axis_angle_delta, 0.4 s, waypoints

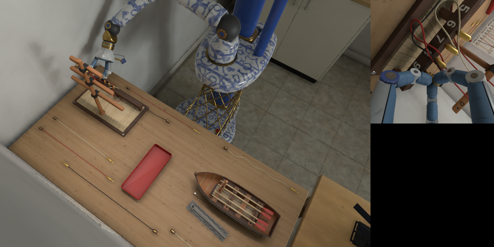R 495 -434 87, 79 23 -57, 54 19 82, 5, tips 0 -9 130, 10 6 131, -10 5 132. Base. Camera 964 316 1152, -42 -22 -88, -55 83 6

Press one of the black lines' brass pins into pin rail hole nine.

position: 0.0 0.0 -0.3; rotation: 0.17 0.83 -0.52 0.1; gripper: 0.0; thumb: 0.0 -0.1 0.1; index: -0.9 -0.2 -0.7; middle: 0.9 -0.2 -0.5
base: 0.0 0.0 0.0
